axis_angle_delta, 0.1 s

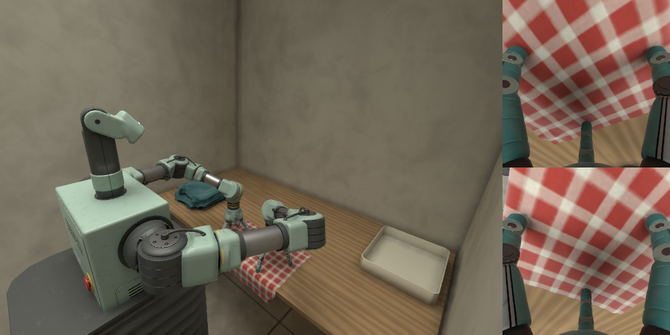R 527 -125 814, 0 0 -100, 100 0 0, 142, tips 0 -82 147, 71 41 147, -71 40 147. L 535 116 814, 0 0 -100, -100 1 0, 142, tips 0 82 147, 71 -41 147, -71 -41 147. Base. Camera -117 -600 1531, 68 64 -36, 69 -73 2

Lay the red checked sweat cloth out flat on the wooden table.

right position: -0.1 -0.1 1.0; rotation: 0.48 0.56 0.68 0.1; gripper: 14.2; thumb: 0.0 0.1 0.0; index: -0.1 -0.1 0.0; middle: 0.1 0.0 0.0
left position: 0.0 0.0 -0.2; rotation: 0.61 0.67 -0.43 0.1; gripper: 14.2; thumb: 0.0 0.0 0.0; index: -0.1 0.0 0.0; middle: 0.1 0.1 0.1
base: 0.0 0.0 0.0
